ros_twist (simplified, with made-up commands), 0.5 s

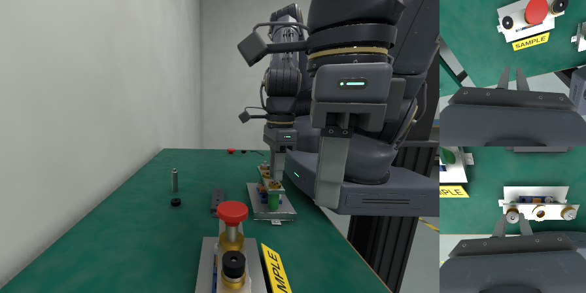R 278 184 122, 0 0 -100, 9 -100 0, 26. L 302 486 217, 0 0 -100, -35 -94 0, 15. Base. Camera 413 696 314, 2 -97 -23, -100 -2 1

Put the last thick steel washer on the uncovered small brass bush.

right_twist: {linear: {x: -0.002, y: 0.001, z: -0.023}, angular: {x: 0.00, y: 0.00, z: 0.00}}
right_gripper: {position: 0.000}
left_twist: {linear: {x: 0.000, y: 0.000, z: 0.000}, angular: {x: 0.00, y: 0.00, z: 0.00}}
left_gripper: {position: 0.015}
cmd_vel: {linear: {x: 0.000, y: 0.000}, angular: {z: 0.000}}
